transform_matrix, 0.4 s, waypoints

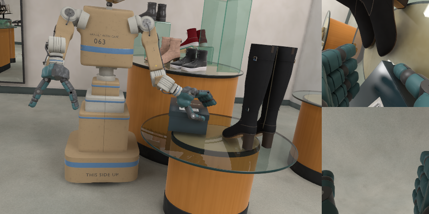R 639 -234 173, 21 0 -98, 0 100 0, 156, tips 0 -96 181, 43 93 184, 14 93 184, -14 93 184, -43 93 184. L 550 531 142, 6 86 -50, 43 -47 -77, 69, tips 0 49 181, 43 -46 184, 14 -46 184, -14 -46 184, -43 -46 184. Camera 1951 -28 548, -94 21 -27, 19 98 9
right matrix: -0.978 -0.002 0.208 0.639 -0.002 1.000 -0.003 -0.234 -0.208 -0.003 -0.978 0.173; gripper: 0.156; thumb: 0.000 -0.096 0.181; index: 0.043 0.093 0.184; middle: 0.014 0.093 0.184; ring: -0.014 0.093 0.184; little: -0.043 0.093 0.184
left matrix: 0.900 0.433 0.057 0.550 0.173 -0.473 0.864 0.531 0.401 -0.767 -0.501 0.142; gripper: 0.069; thumb: 0.000 0.049 0.181; index: 0.043 -0.046 0.184; middle: 0.014 -0.046 0.184; ring: -0.014 -0.046 0.184; little: -0.043 -0.046 0.184

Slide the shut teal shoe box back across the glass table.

right matrix: -0.978 -0.003 0.207 0.639 -0.003 1.000 0.000 -0.234 -0.207 0.000 -0.978 0.173
left matrix: 0.898 0.440 0.019 0.495 0.200 -0.445 0.873 0.546 0.393 -0.780 -0.488 0.142; thumb: 0.000 0.048 0.180
